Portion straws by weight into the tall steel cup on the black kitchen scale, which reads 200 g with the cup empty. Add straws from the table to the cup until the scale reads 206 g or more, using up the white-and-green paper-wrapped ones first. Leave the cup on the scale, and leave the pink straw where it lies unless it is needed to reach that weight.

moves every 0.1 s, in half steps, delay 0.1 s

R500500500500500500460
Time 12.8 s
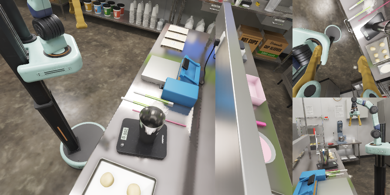C548 R452553382500600500546500411100e415520405

R507510500501502498460
R516526501501506498460
R528546501500512496500
R537566502500518493460
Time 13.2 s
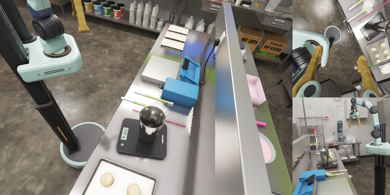C548 R456560382502600501541500409063e414520406

R546582503501520491460
R550594504502524489500
R552600505501526487500
R551602506500526486500
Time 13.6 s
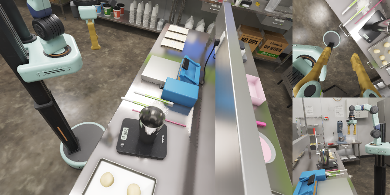C548 R465578383508600501526499404038e415520406

R547604509500526486500
R544606509500526486500
R540606511501528484500
R536608514499528483500
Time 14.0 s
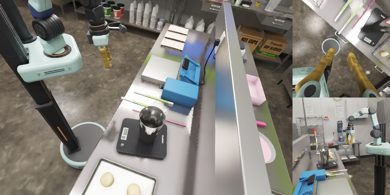C548 R475600385517599499508497400036e422521403

R532608513499528483500
R529608514499526480500
R528608516500528478500
R525610516500528478500
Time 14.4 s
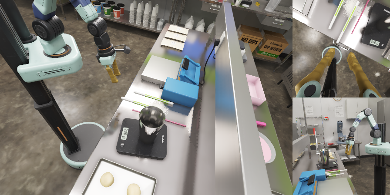C548 R482626388530595493485497401036e435526401

R519600515499526480500
R514582511499522483500
R509558508501516487500
R507540504501508491500
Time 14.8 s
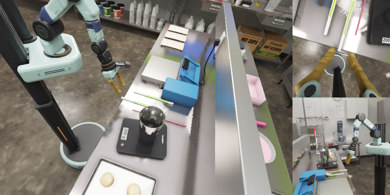C548 R484642390538592488471499404036e450537400

R505524503500504496500
R504512500
hold
hold
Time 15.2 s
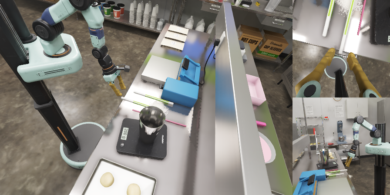C548 R485644391539591487470500405036e453540400

R500502500
R507518497
R513534494501500498500
R517544492
R517544492
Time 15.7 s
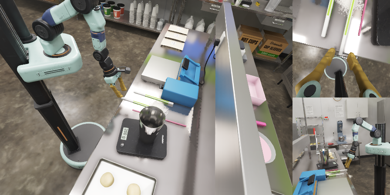C548 R487649390540591488470500405036e457546398

R512534493
R507522497
R503510499
R503504499
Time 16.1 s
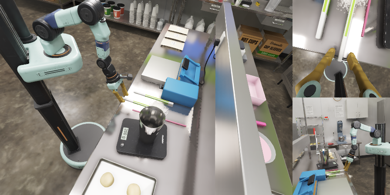C548 R489656389540591488470500405036e460552397

hold
hold
R500500500
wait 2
R500500500498500499475
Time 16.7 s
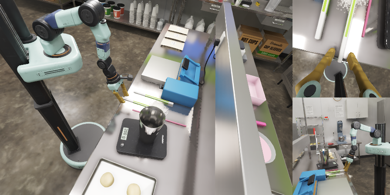C548 R489656389540591488470500405036e460552397

hold
hold
hold
hold
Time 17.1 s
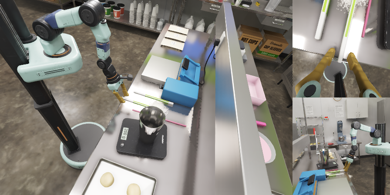C548 R489656389540591487470500405030e460552397

hold
hold
hold
R500490500
R500474500
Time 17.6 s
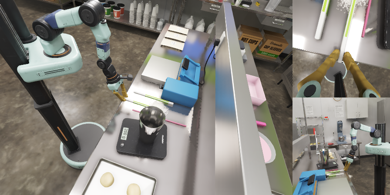C548 R489655389540591487470500405012e460551397

R503454492499496502500
R510436478495486504500
R513426461490476508500
R517420444484466511500
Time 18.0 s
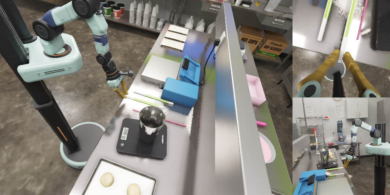C548 R490645386539591488476497403012e453541396

R515426443482464510500
R508442450482468510500
R503454454484476511500
R502458456485478509500
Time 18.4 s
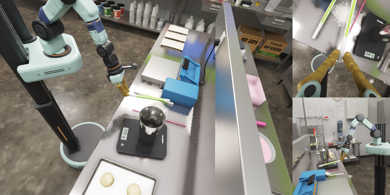C548 R493631376536592486500485401012e445534394

R503448447479474510500
R502432435472466513500
R503420426468462517500
R506414428464462520500
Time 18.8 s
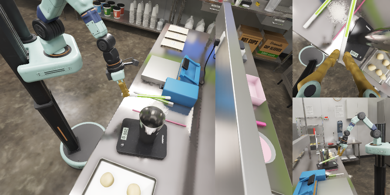C548 R493619364531592478523470407012e440530393

R510412433462464518500
R512408437462466518500
R514406440462468518500
R517402444460468517500
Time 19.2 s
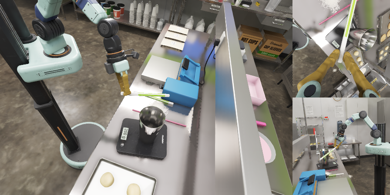C548 R495598349526588460553453430012e437528394

R516400449461468516500
R516400453460470517500
R515398455458470518500
R515398455457468520500
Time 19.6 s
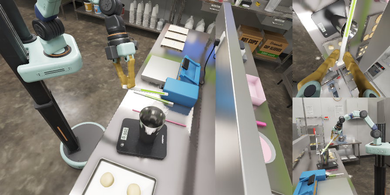C548 R498579340526579445570446454012e437528395

R514402452457468522500
R515408450455468526500
R519420453454466530500
R525436454455466533500
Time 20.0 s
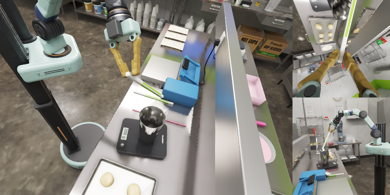C548 R500559330528565429586451489012e439529394

R530458460462468530500
R532478468469474526500
R527492477478480519500
R520500487484486514500
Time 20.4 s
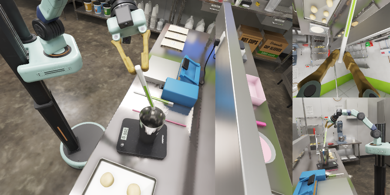C548 R506552322531553421594471518012e443534391

R513504494491492506500
R507504497496496502500
hold
hold
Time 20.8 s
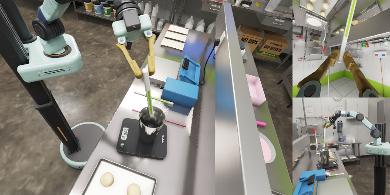C548 R508553321533550420594477525012e444534391

hold
R505522503499500502500
R510546506497500505500
R515574510496500507500
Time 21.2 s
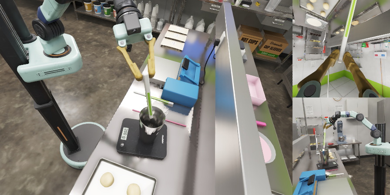C548 R509557321532550420595479525012e444534391

R520592510496500509500
R520604513496498509500
R520606513496498509500
R519606512495500511500
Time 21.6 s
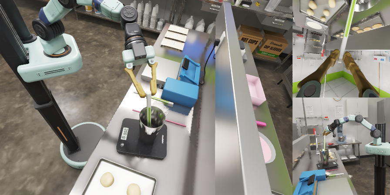C548 R513581324529549418596487526012e449539391

R519600512496500509500
R514582511497500508500
R511560509498500506500
R507538504498500503500
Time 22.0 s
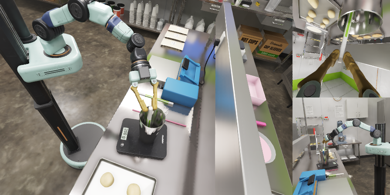C548 R516595326526548416596493526012e456548391

R503522502
hold
hold
hold
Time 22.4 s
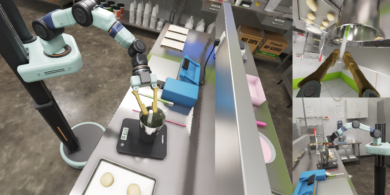C548 R517598326526548416596493526012e457550391

R500500500502498501524
hold
R500500500500500500500
hold
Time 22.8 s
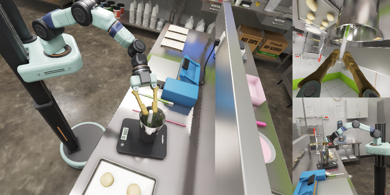C548 R517598326526548416596494527020e457550391

hold
hold
hold
hold
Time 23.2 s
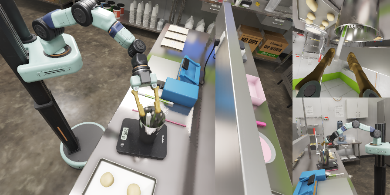C548 R517598326526548416596494526036e457550391

R495500516504506493500
R490500534510512488500
R482506550518518479500
R476516560526524474500
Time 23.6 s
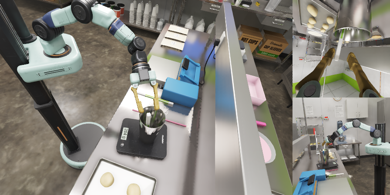C548 R515599332524552418597483518036e456546394

R468526568534530469500
R464534567541534469500
R462540563546534473500
R463542562548532474500
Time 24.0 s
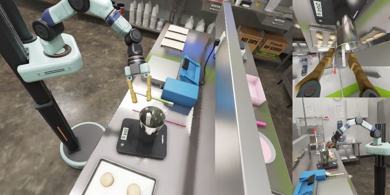C548 R508605346520568429592462489036e453540398

R468542558548530476500
R473542557547530478500
R480542554548528476500
R485540552548528476500
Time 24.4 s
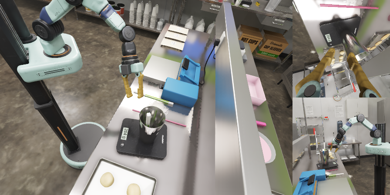C548 R502615359522586454577456453036e449536398

R490540553549530475500
R493540555548532474500
R494540561545536474500
R496544566544540476500
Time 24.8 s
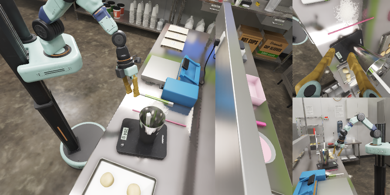C548 R500623371530593477553464423036e446534396

R497546572542544479500
R496546576540546483500
R496546581537548486500
R496546583534548488500
